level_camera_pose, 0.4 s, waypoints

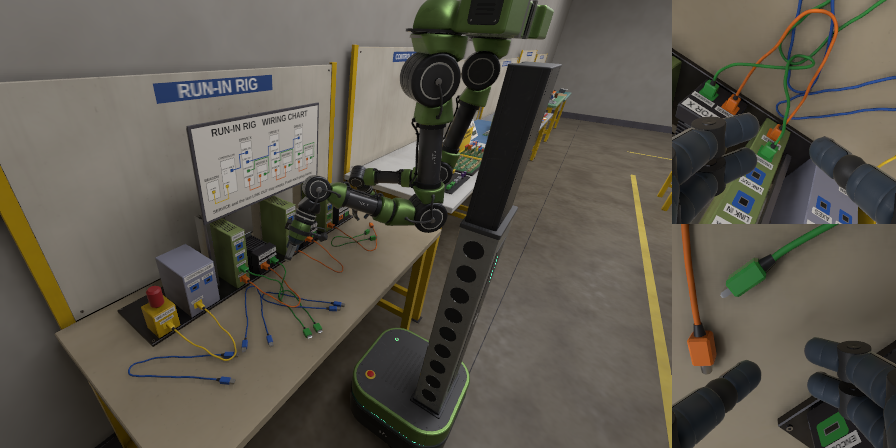R 161 765 1413, -13 98 12, -94 -8 -32, 26, tips 0 -23 145, 12 21 147, -12 21 146. L -115 600 855, -29 91 31, -19 26 -95, 31, tips 0 24 145, 12 -23 147, -12 -23 146. Base. Camera 843, 2 50 87, 100 -5 0
R540691603487598512406492468026t500500500i500500500m500500500 L471650464471591531481526405031t500500500i500500500m500500500 B500500500

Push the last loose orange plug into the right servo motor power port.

R559695613500599512400500498027i500501500 L471650464471591530481526405030
